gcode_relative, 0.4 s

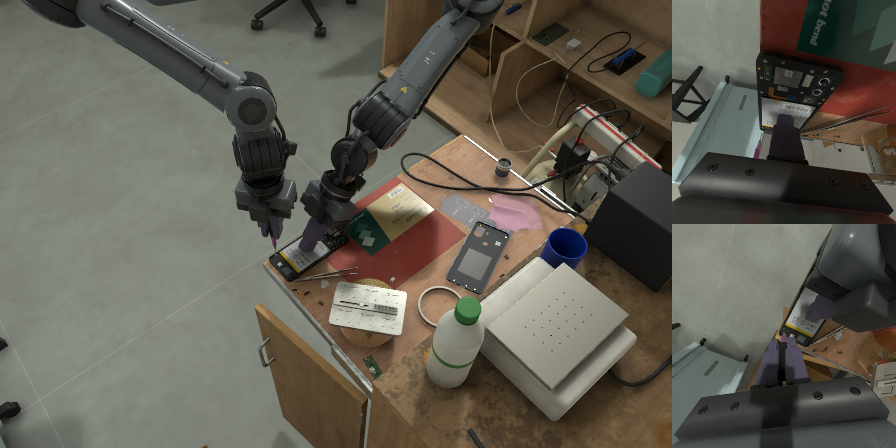R 499 8 842, 0 0 -100, 48 88 0, 11. L 504 71 775, 24 -51 -82, 90 43 0, 0. Camera 1137 -33 1696, -58 15 -80, 26 97 -1

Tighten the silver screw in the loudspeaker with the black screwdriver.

T1 G91 G1 X-0.1 Y0.0 Z-2.5 A0.0 B0.0 C0.0 S0.0
